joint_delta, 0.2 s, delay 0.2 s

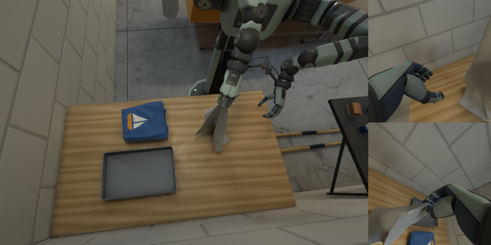R joints 160 -8 27 108 30 -10 24, 547 -80 423, 17 -2 -99, 96 -21 17, 0, tips 12 34 103, 18 47 105, 4 47 105, -10 41 103. L joints 111 46 55 139 41 59 11, 469 119 266, 35 -48 -81, -92 -35 -20, 47, tips 13 -9 105, 18 -69 105, 3 -69 105, -11 -70 102. Torso joints 842. Base. Camera 855 -200 982, -35 -3 -94, -16 99 3

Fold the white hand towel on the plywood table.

R496497563416661373530499t502512495i499490496m500497499r500500500 L541401513508678486831502t500501500i500499500m500500500r500499500
